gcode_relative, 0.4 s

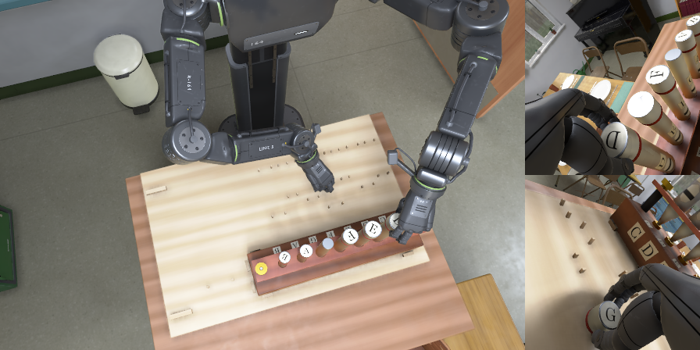R 444 35 34, 0 0 -100, 86 51 0, 32, tips 13 17 104, 20 61 105, 6 62 105, -8 34 55, -18 33 50. L 654 106 295, -2 0 -100, -87 49 1, 37, tips 12 -13 104, 20 -63 105, 5 -62 105, -9 -36 47, -18 -35 43. Base. Camera 753 -219 1133, -32 8 -94, 27 96 -1

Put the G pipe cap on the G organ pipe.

T1 G91 G1 X-0.4 Y0.1 Z0.2 A0.0 B0.0 C0.0 S26.8
T1 M100 (thumb) 0.0 -1.7 0.1
T1 M100 (index) 0.0 -0.8 0.1
T1 M100 (middle) 0.0 -4.6 0.0
T2 G91 G1 X-0.4 Y0.1 Z0.3 A0.0 B0.0 C0.0 S50.5
T2 M100 (thumb) 0.9 6.8 0.0
T2 M100 (index) 0.2 -8.7 0.1
T2 M100 (middle) -0.1 -8.6 0.1
T2 M100 (ring) 0.3 1.2 5.3
T2 M100 (little) -0.4 1.0 4.9
